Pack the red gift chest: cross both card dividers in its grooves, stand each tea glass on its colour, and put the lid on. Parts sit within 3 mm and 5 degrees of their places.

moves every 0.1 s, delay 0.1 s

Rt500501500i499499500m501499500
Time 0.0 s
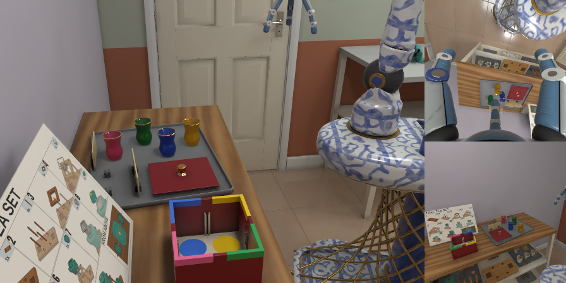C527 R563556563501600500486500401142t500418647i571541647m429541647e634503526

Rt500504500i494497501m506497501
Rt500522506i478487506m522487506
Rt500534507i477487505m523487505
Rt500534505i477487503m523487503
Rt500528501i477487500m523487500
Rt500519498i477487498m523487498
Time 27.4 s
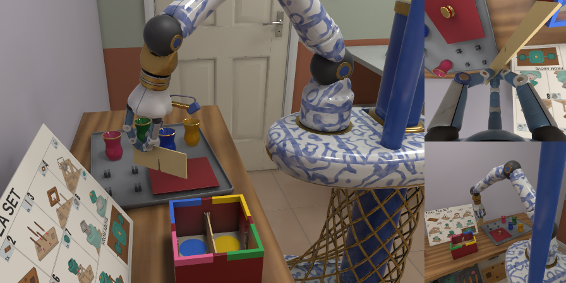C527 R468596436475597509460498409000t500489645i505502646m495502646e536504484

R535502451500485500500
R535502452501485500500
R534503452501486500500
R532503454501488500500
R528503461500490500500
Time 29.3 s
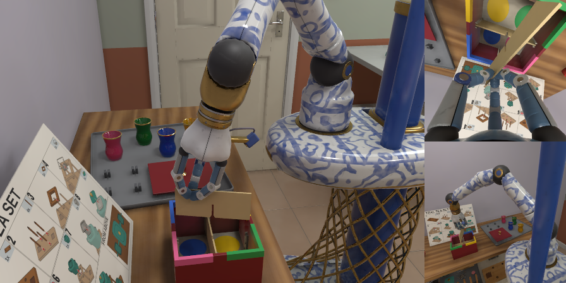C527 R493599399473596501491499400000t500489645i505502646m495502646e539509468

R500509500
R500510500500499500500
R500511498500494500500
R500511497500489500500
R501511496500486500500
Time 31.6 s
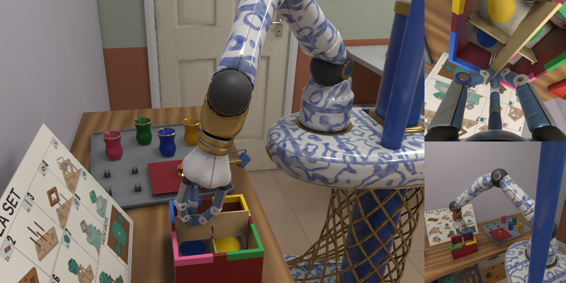C527 R494612397474596494516499401000t500489645i505502646m495502646e536513467

R500515500
R500516500
R500517500
R500516500
R501514500
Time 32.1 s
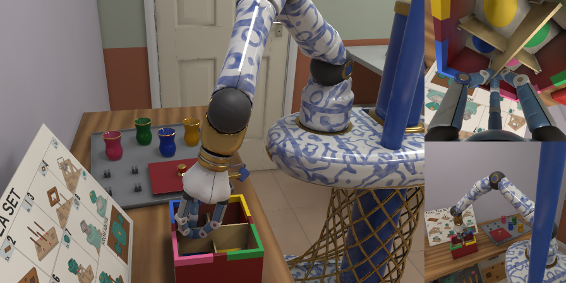C527 R494621397474596494516499401000t500489645i505502646m495502646e534517464

R501512501
R500509501
R500506500
R500505500
R500504500
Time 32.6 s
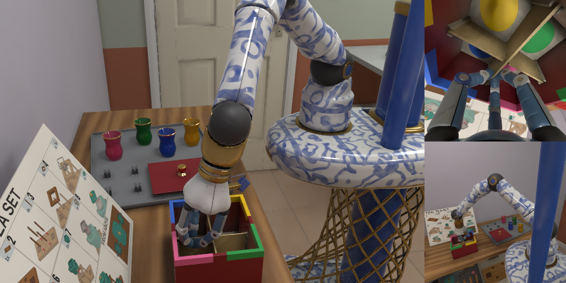C527 R494625397474596494516499401000t500489645i505502646m495502646e533518463

hold
hold
Rt500490500i501501500m500501500
Rt500491498
Rt500491497
Rt500493500
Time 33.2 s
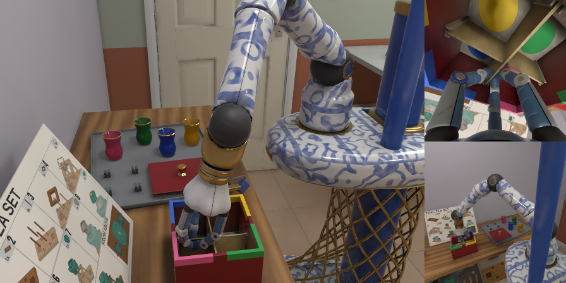C527 R494626397474596494516499401006t500482644i507503646m493503647e533519462

Rt500498502
Rt500500503
hold
hold
Rt500500501
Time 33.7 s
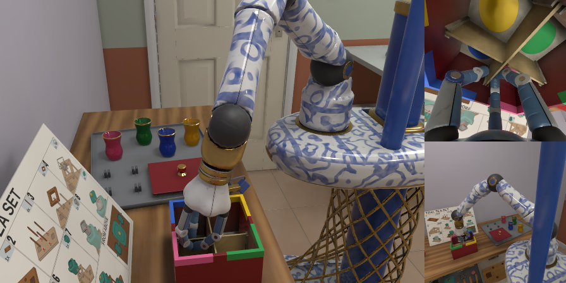C527 R494626397474596494516499401009t500479647i507504646m493504647e533519462

Rt500500501
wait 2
R500496499
R500490498
R500481499
R500472501
R497463509500499499500
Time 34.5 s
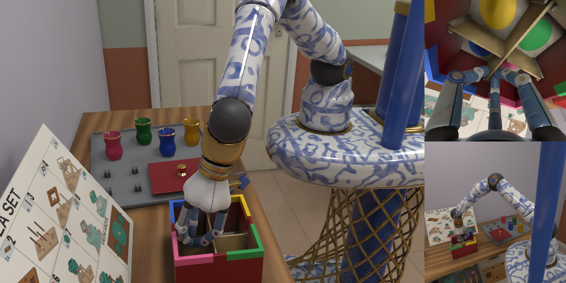C527 R494621396474596494516499401008t500479647i507503646m493503647e534516465

R493459521500499498500
R486469541499499497500
R480484556498499496500
R477496564499499496500
R477501566499498496500
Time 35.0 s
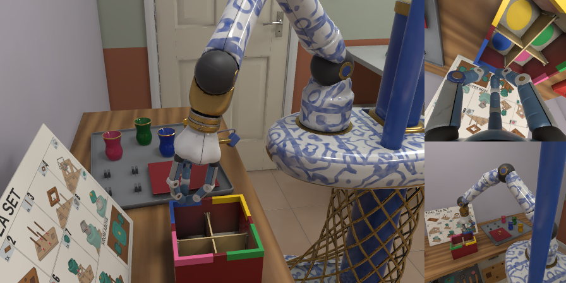C527 R487607415478597492518496402008t500479647i507503646m493503647e535505483

R478502566499498496500
R477503567498498495500
R477503566498498495500e493499544
R477504566499498495500
R478504566499498495500
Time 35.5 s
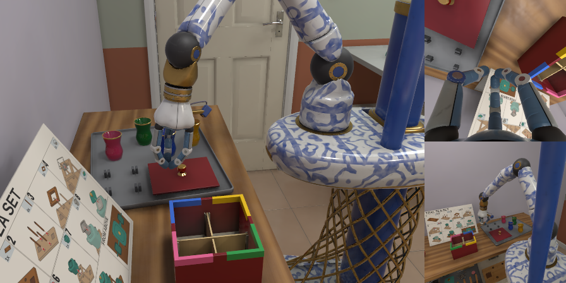C527 R476608449486598488521491403008t500479647i507503646m493503647e533502506

R477503566498498495500
R477503567498498495500
R478504566498498496500
R478504565499498496500
R478504565499498496500
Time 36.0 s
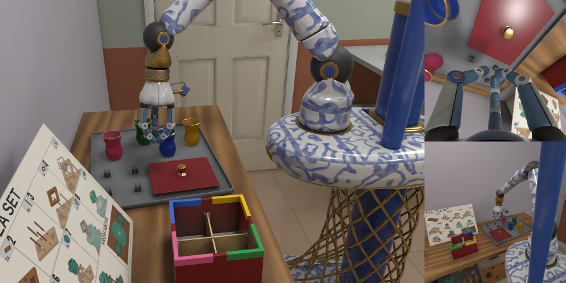C527 R465610479494599484524486404008t500479647i507503646m493503647e530506522

R477504566498498496500
R478504566498498496500
R478504565499499496500
R480504562500499497500
R482504554500499498500
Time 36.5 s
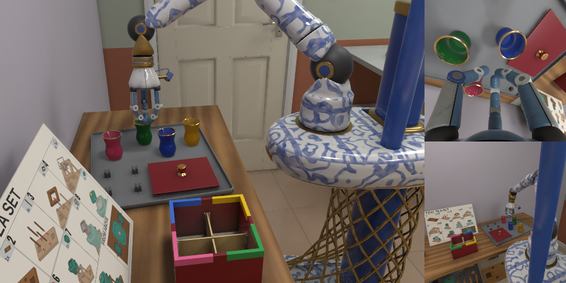C527 R454612513503598480526480405008t500479647i507503646m493503647e525518539

R486503544499499498500
R490502530
R493501519
R497500509
R499500503
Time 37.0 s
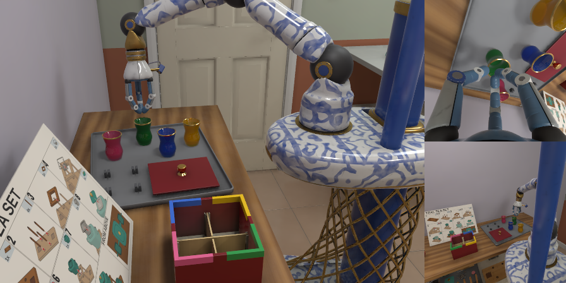C527 R446613534506598479526478406008t500479647i507503646m493503647e521528546

hold
hold
hold
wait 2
R500505497
R500510495501500500500
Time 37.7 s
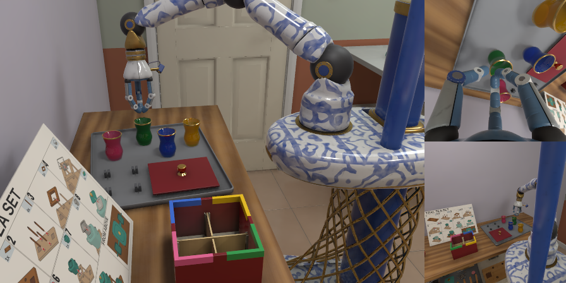C527 R446614534506598479526478406008t500479647i507503646m493503647e521528546

R500515495
R500517496
R501515498
R500510500
R500505500
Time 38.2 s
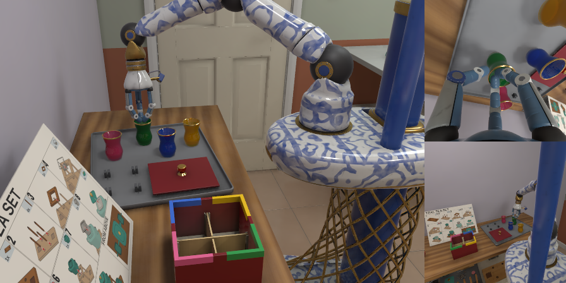C527 R447621532506598480526479406008t500479647i507503646m493503647e519530546

hold
hold
hold
Rt500506500i496499500m503499500
hold
Rt500506500
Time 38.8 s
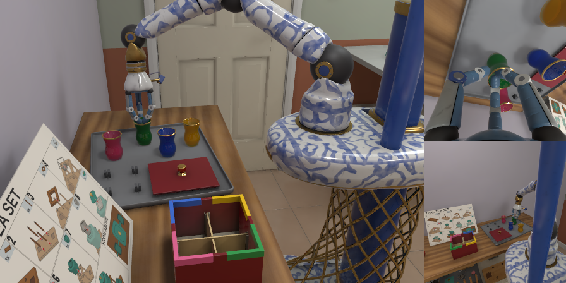C527 R446621532506598480526479406006t500482647i507503647m493503647e519531546

Rt500505498i493497496m507496496
Rt500513493i483490488m517490488
R500500500t500520488i474485478m526485478
Rt500522486i472485475m528485475
Rt500522487i472486476m528485476
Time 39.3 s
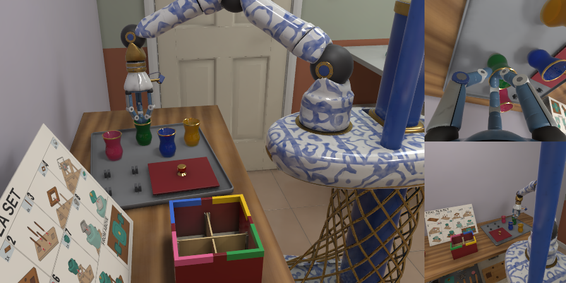C527 R446621533506598480526479406000t500485646i505500646m495501646e519531546

hold
Rm528486477
R500498500
R500495500
R500489500
R500480500
R501471499
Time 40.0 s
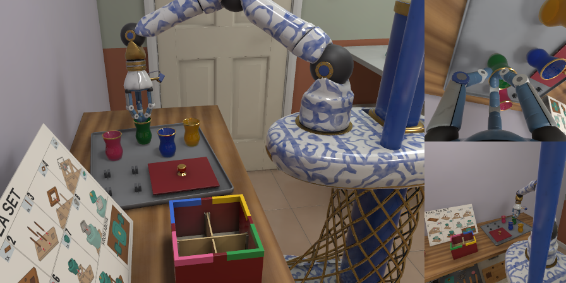C527 R446618532506598480526479406000t500486646i504500645m495501646e520529545

R503463494500498500500e509485497
R507458486500497500500
R513463470500496499500
R519473455500495499500
R523482447500494500500
